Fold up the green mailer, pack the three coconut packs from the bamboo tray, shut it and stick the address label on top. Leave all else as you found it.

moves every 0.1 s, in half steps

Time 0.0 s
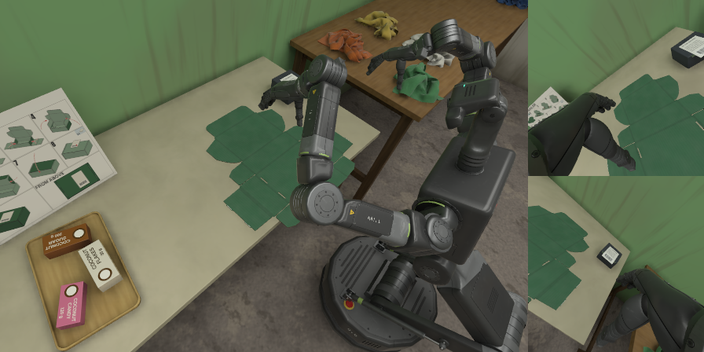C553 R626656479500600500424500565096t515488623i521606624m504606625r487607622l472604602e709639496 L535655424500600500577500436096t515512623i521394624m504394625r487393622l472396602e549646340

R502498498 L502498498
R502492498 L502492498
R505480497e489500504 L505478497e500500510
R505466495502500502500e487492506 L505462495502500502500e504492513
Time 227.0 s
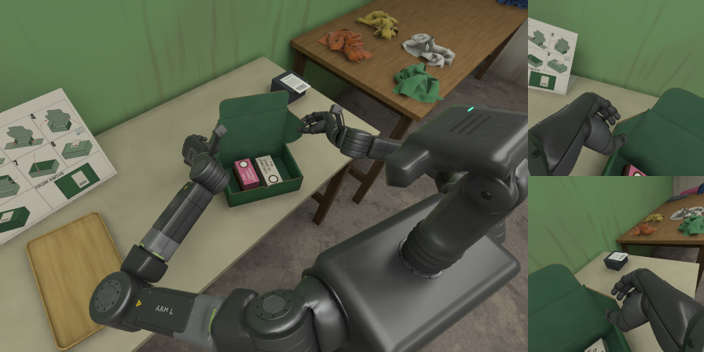C553 R554672429428561533542500591032t517524624i521573626m504570625r488566621l472568610e654662390 L481672402533561572591500458033t516477625i520427625m504432626r488434621l472432610e453664289

R540500506493496481500t498481500i500513499m500516500r500520500l499519500 L465500479482504510500t499518500i501487500m500483500r500480500l499481500
R526500532496480487500t499489500l501513500 L463500507489520506500t499511500l501488500
R515500549497468491500t500496500i500505500 L458500526491532505500t500504500
R512502552497464493500 L457500534493536503500t500499500i500499500l501498500
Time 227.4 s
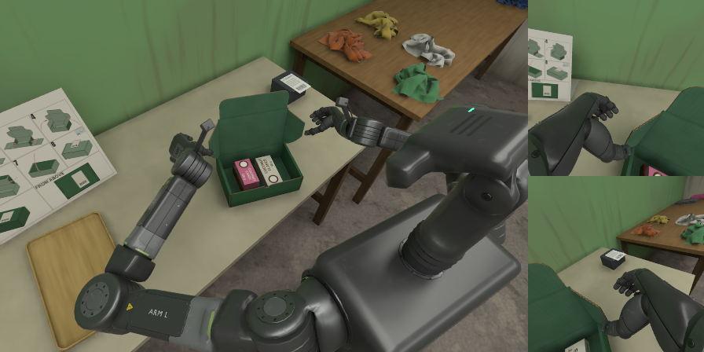C553 R560673434432570522530500595063t515507624i521585625m504585625r488586621l472588610e662656389 L473673402538570561585500447064t515493624i521415625m504415626r488415622l473414610e450658287

R508500552499464496500t500501500l500501499 L458500534495534503500
R503498549499466496500l500500499 L467500533497532504500
R490498539501472496500 L484500536498530502500e500478530
R466502525500478498500l500501500 L510502542500524502500e508490542
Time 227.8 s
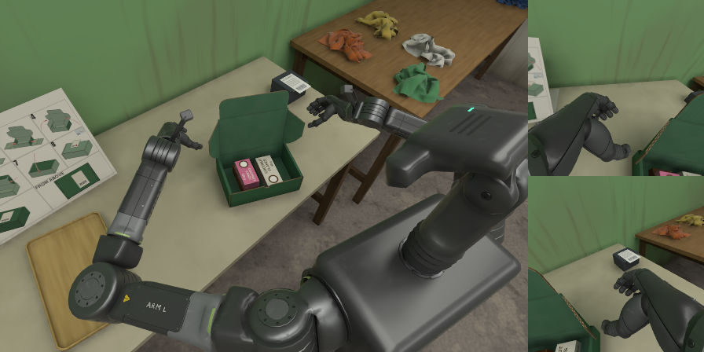C553 R561673444431572504506500600063t515508624i521586625m504585625r488586621l473585610e666651389 L467673409550572548570500428063t515492624i521414625m504415626r488414621l473412610e448653291

R458504512500486500500l500501500 L523502536500514502500e511498538
R475500502502494500500 L518500517500506500500
R494498497502498500500l499502499 L506498501
hold
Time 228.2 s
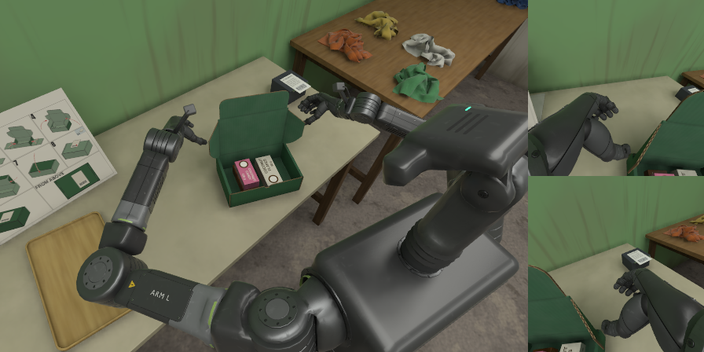C553 R555674446431572500499500600063t515508624i521586625m504585625r488586621l473586610e661652391 L470674414553572544564500424063t515492624i521414625m504415626r488414621l473412610e450653296

Rl500501499
Rl500501500
Rl500501500
L500500500
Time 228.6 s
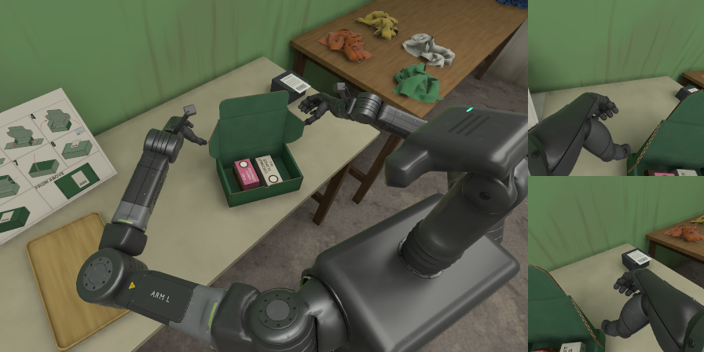C553 R555674445431572500499500600063t515508624i521586625m504585625r488586621l473585610e661652391 L470674414553572545565500424063t515492624i521414625m504415626r488414621l473412610e450653296

Rl500502499 L500500500
hold
hold
R494498485500498502500l500501500 L511498492502502500500
